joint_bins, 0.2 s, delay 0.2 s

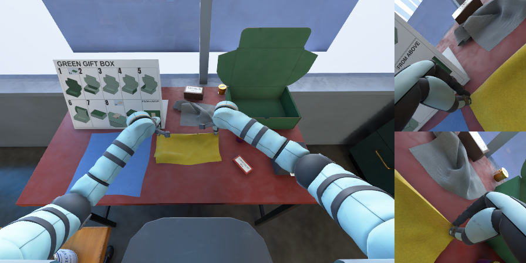R joints 44 19 -48 73 46 -83 74, 529 -80 842, -17 0 -99, 99 0 -17, 0, tips 13 33 103, 14 46 104, 6 38 52. L joints 25 18 -24 85 29 -77 54, 528 165 843, 0 -1 -100, -100 0 0, 0, tips 12 -33 104, 15 -42 105, 5 -37 60. Torso joints 344. Base. Head 0 52. Camera 87 0 1465, 58 0 -81, 0 -100 0

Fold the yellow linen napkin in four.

128 128 128 128 128 128 128 0 128 128 128 128 128 128 128 128 128 130 127 127 123 126 131 127 39 128 139 128 127 117 128 128 128 130 128 128 128 128 128 128
